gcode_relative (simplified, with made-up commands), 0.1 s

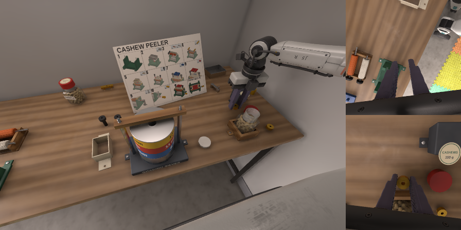R 490 -429 61, 0 0 -100, -18 -98 0, 28. L 430 380 303, 0 0 -100, -88 -48 0, 25. Base. Head -17 49. Camera 145 -23 509, 63 -19 -75, -29 -96 0

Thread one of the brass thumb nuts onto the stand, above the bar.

T1 G91 G1 X-1.0 Y1.9 Z23.3 A0.1 B0.0 C2.8 S0.0
